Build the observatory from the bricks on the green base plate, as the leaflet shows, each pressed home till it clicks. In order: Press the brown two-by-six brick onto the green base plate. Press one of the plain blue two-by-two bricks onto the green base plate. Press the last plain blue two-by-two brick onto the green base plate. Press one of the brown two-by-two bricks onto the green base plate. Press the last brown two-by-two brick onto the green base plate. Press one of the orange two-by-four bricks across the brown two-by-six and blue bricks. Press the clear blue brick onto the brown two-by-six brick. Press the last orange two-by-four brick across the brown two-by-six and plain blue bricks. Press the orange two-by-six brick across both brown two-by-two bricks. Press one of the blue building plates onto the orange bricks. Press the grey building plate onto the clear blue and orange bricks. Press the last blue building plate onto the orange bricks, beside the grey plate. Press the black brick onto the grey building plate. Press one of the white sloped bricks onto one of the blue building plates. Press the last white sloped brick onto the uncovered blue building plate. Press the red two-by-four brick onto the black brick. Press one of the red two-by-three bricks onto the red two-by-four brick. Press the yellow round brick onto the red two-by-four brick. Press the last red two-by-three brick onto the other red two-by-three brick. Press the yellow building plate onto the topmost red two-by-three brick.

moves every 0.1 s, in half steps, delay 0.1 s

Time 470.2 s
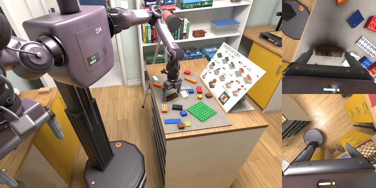C537 R435579302500600500456500410110e366502332 L538678467500600500585500553110e515560519

L498506501e504502494
hold
hold
L498498501500500500471
hold
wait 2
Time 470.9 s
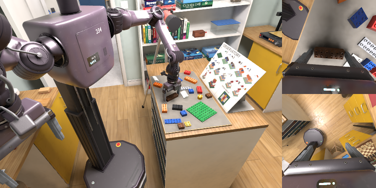C537 R435579302500600500456500410110e366502332 L538679467500600500585500553110e515560518

hold
hold
hold
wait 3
L499498503
L500492500
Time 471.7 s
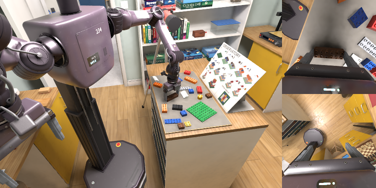C537 R435579302500600500456500410110e366502332 L538679467500600500585500553095e515560518

L504476494
L511462488
L530462471
L553466449
L567480434
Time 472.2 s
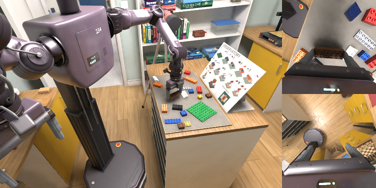C537 R435579303500600500456500410110e366502332 L545671460500600500585500553095e518559515

L573494427e551504418
L574500425
L574500425
L573504427
L572508430
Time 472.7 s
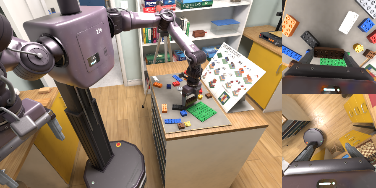C537 R435579302500600500456500410110e366502332 L567671440499600500585500553095e530562491

L570510431
L565512436
L548516453
L531516473
L516510491
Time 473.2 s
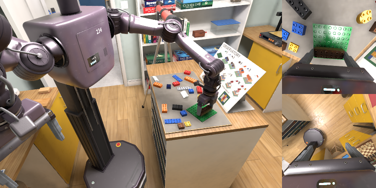C537 R435579302500600500456500410110e365502332 L582676424499600500585500552095e532569465

hold
L499498503499500498500
hold
L499498503
hold
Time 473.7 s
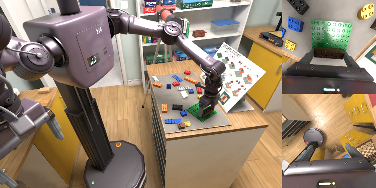C537 R435579302500600500456500410110e365502332 L582676424500600500585500553095e531569464

hold
L497498505
hold
hold
hold
